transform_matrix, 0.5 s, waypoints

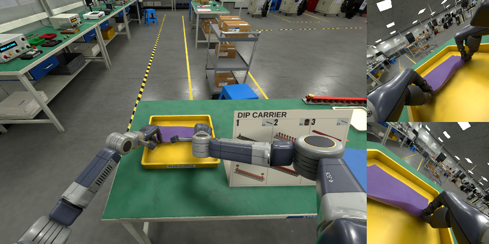R 623 -72 32, 30 -5 -95, 94 -13 31, 0, tips 15 41 125, 23 44 124, 7 52 127, -10 43 56, -22 42 51. L 609 114 32, 23 -28 -93, -91 28 -31, 0, tips 14 -42 125, 22 -45 124, 6 -51 127, -10 -43 56, -22 -42 51. Base. Head 0 43. Camera 117 0 615, 73 0 -68, 0 -100 0
right matrix: 0.140 0.943 0.303 0.623 0.990 -0.130 -0.053 -0.072 -0.010 0.307 -0.952 0.032; gripper: 0.000; thumb: 0.015 0.041 0.125; index: 0.023 0.044 0.124; middle: 0.007 0.052 0.127; ring: -0.010 0.043 0.056; little: -0.022 0.042 0.051
left matrix: -0.351 -0.909 0.226 0.609 -0.916 0.284 -0.282 0.114 0.192 -0.306 -0.933 0.032; gripper: 0.000; thumb: 0.014 -0.042 0.125; index: 0.022 -0.045 0.124; middle: 0.006 -0.051 0.127; ring: -0.010 -0.043 0.056; little: -0.022 -0.042 0.051
base: 0.000 0.000 0.000
head: 0.000 0.749

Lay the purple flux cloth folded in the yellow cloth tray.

right matrix: 0.141 0.943 0.302 0.617 0.990 -0.131 -0.054 -0.072 -0.011 0.307 -0.952 0.031; thumb: 0.020 0.081 0.102; index: 0.017 0.031 0.116; middle: 0.003 0.029 0.113; little: -0.021 0.041 0.051
left matrix: -0.352 -0.909 0.225 0.603 -0.916 0.285 -0.282 0.114 0.192 -0.305 -0.933 0.032; thumb: 0.020 -0.082 0.103; index: 0.018 -0.031 0.116; middle: 0.004 -0.029 0.113
head: 0.002 0.750
